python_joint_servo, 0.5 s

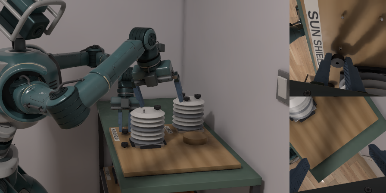R joints 106 74 -76 109 -77 93 154, 435 -325 241, 33 22 -92, 87 -46 20, 110. L joints 92 29 -95 107 99 -68 151, 393 8 43, -8 -32 -94, 97 -25 0, 23. Torso joints 323. Base. Camera 77 -1545 582, 24 94 -25, 97 -24 0
right.servo_j([1.859, 1.297, -1.321, 1.896, -1.336, 1.630, 2.683])
right.gripper.move(0.110)
left.servo_j([1.600, 0.509, -1.665, 1.876, 1.731, -1.191, 2.644])
left.gripper.move(0.023)
torso.move(0.323)
base.move(0.000, 0.000, 0.000)

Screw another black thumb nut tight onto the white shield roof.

left.servo_j([1.625, 0.511, -1.639, 1.877, 1.763, -1.221, 2.648])
left.gripper.move(0.000)
